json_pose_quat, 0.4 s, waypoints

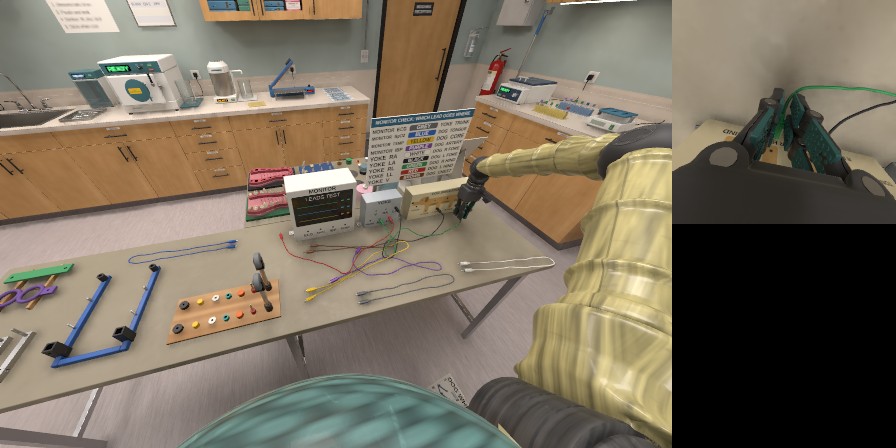R 736 -803 857, 2 0 -100, 3 100 0, 11. Base. Head -16 42. Camera 131 -47 1516, 71 -20 -67, -28 -96 -1
{"arm": {"position": [0.736, -0.803, 0.857], "rotation": [0.010, 0.016, 1.000, -0.001], "gripper": 0.011}, "base": [0.000, 0.000, 0.000], "head": [-0.280, 0.732]}

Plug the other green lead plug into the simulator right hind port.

{"arm": {"position": [0.753, -0.801, 0.859], "rotation": [0.012, 0.016, 1.000, -0.002], "gripper": 0.000}, "base": [0.000, 0.000, -0.001], "head": [-0.278, 0.731]}
